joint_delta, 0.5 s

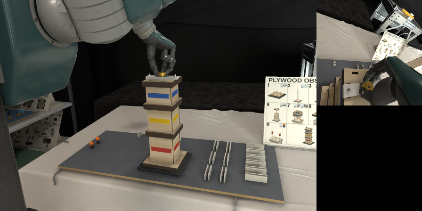R joints 117 41 -117 127 68 -89 121, 478 -126 359, 0 0 -100, 82 -58 0, 14, tips 21 33 124, 24 59 125, 6 64 125, -10 43 56, -22 42 51. Torso joints 757. Base. Camera -336 -407 498, 90 33 -29, 33 -94 -5

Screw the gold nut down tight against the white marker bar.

R500501500501503499498504t500498500i500503500m500503500r500500500l501499501 B500500500
